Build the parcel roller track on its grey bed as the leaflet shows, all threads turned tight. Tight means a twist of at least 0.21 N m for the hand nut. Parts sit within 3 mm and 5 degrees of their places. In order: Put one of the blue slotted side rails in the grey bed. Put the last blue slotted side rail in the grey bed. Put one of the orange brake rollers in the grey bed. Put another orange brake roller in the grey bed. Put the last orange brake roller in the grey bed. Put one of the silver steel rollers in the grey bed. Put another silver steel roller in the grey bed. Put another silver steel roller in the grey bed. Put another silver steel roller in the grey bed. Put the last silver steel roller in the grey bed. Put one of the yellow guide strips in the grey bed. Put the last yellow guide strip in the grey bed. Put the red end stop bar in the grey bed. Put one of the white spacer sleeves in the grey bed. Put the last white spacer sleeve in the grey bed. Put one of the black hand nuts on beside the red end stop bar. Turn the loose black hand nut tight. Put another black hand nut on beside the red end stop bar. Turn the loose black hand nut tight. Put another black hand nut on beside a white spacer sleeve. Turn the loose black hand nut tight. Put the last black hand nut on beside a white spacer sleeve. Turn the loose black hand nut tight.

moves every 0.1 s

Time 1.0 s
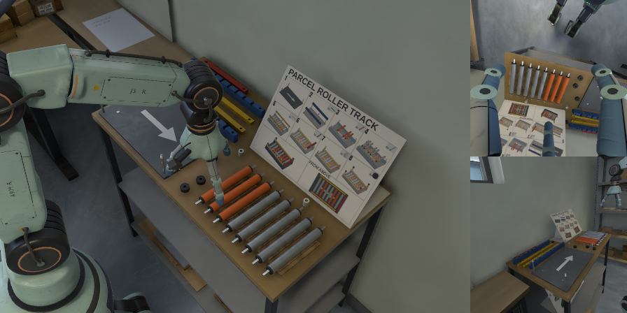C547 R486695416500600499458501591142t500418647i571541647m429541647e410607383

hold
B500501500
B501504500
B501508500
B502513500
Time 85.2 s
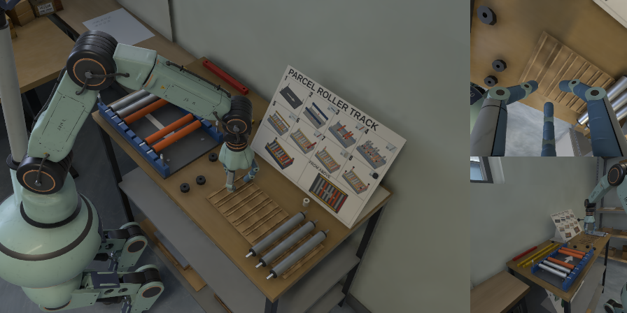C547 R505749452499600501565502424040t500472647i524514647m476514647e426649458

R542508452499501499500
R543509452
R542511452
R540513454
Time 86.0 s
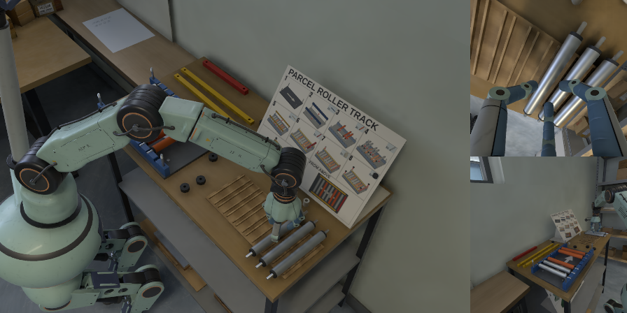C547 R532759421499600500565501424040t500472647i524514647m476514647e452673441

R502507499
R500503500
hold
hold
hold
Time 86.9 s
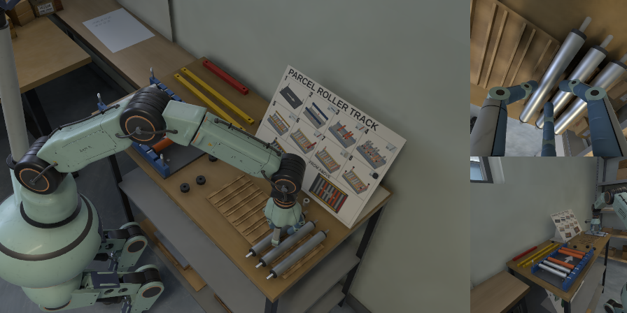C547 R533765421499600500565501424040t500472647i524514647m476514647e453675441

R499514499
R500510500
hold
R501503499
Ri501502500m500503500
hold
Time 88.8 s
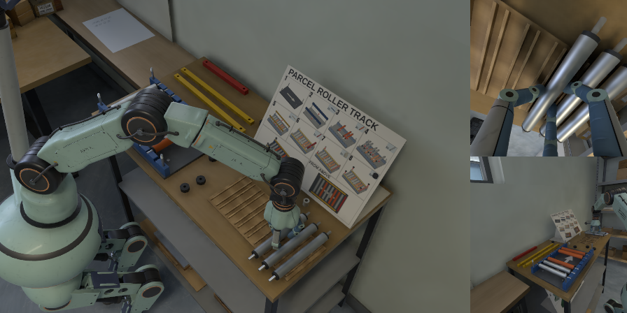C547 R532767421499600500565501424034t500485645i523520647m478520647e454676441

R489482512500489499500i500493500m499493500
R480477524500481500500i499487499m499487499
R472476534500474500500i497484498m501485498
R467479540500469500500i493481496m505482496
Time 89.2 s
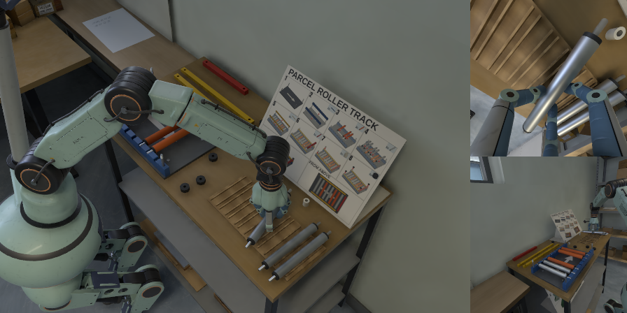C547 R523758432500600500586500448035t500487644i523522648m477522648e445664447

R464482541500467500500i491480494m507481495
R464485542500466501500m508481494
R464487543500466501500i491480494m509480494
R464488543500466501500
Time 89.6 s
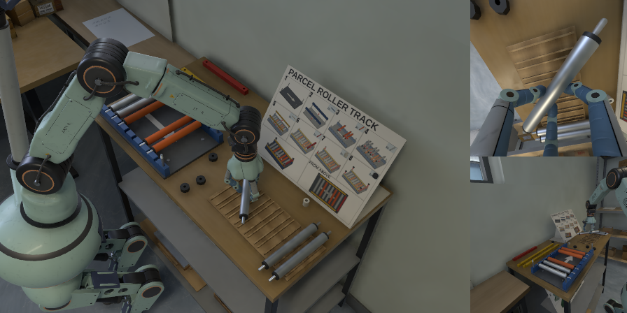C547 R507752451500600500600500497034t500487644i522521648m478521647e431652456

R464489543500466501500
R464490543501466501500
R464491543501466501500
R464492543500466500500
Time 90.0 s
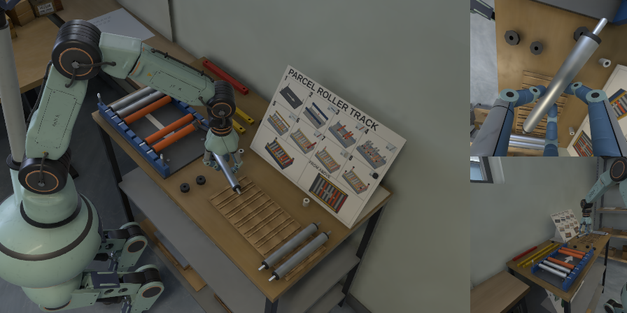C547 R491748470500600499588501547034t500487644i522521648m478521647e417644461

R464493544500466500500
R464493543501466501500
R463494543501466501500
R463495544500466501500
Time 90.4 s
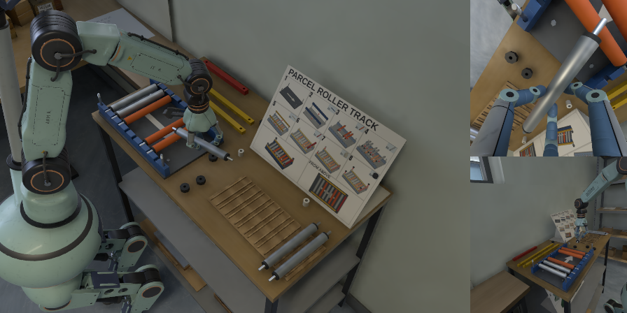C547 R475746488500600499553501585034t500487644i522521648m478521647e406640463

R463497544500466501500
R463497544500466500500
R463498544501466500500
R463500543501467501500
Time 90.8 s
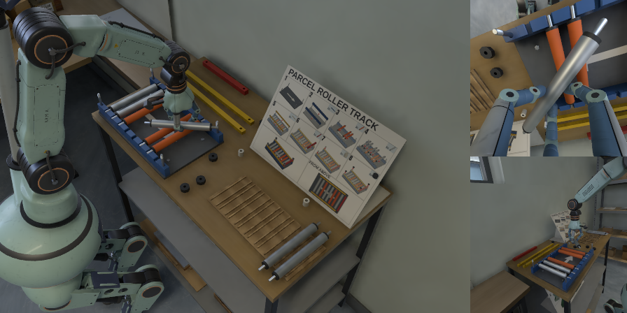C547 R459745507501600499504501600034t500487644i522521648m478521647e400638463

R463502544500466501500
R463503544500466501500
R463507544501466501500
R464511542501468501500
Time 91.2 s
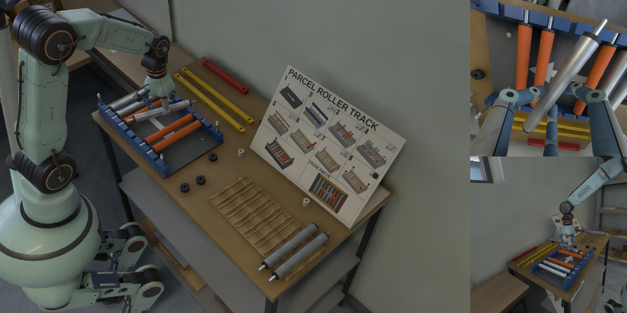C547 R443747526501600499455502589034t500487644i522521648m478521647e400638466

R469517535501473501500
R476522527500479500500
R488520515500488500500
R496515506
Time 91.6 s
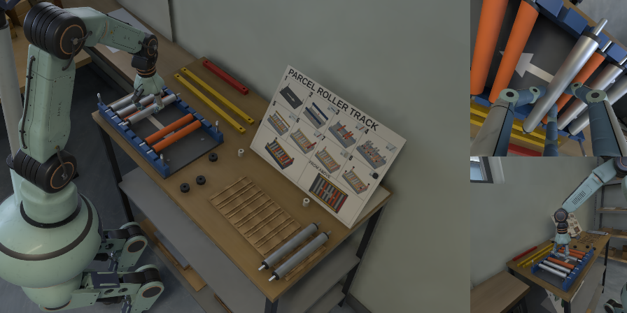C547 R435756536501600498433502574034t500487644i522521648m478521647e402641474

R500508501
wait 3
R500499500
hold
hold
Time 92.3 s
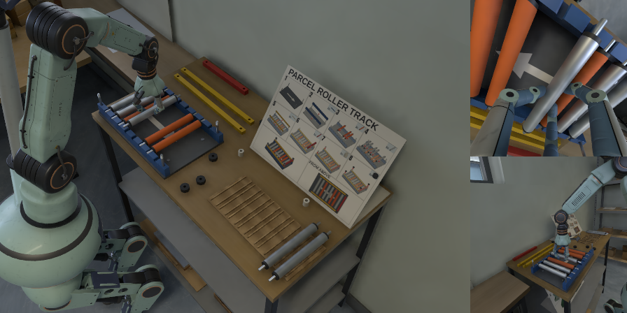C547 R435757536501600499433502574034t500487644i522521648m478521647e403642475

R502502499500500501500
R503505498
R502508499
R501510499
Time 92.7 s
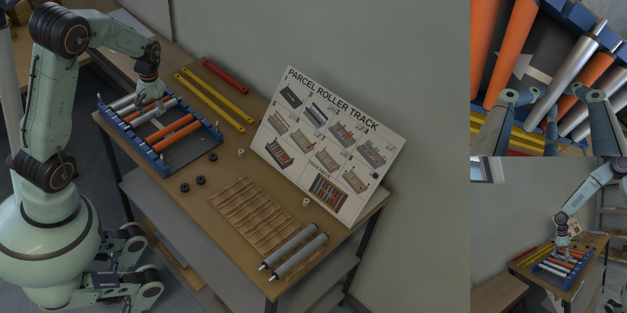C547 R436760536500600499433501574034t500487644i522521648m478521647e404642476

R501509500
R500507500
hold
hold
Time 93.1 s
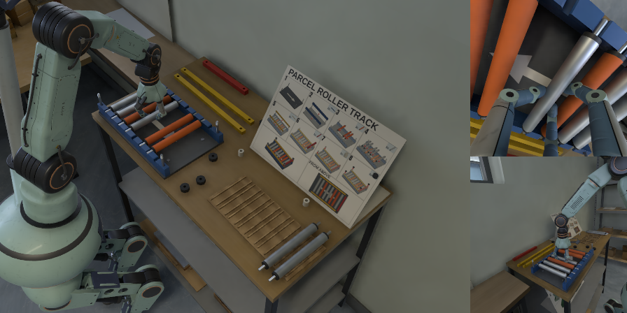C547 R436763535500600499433501574034t500487644i522521648m478521647e405643478

R500500500
hold
Rt500517491i491489496m509489496
R499500501t500506497i498495499m502495499
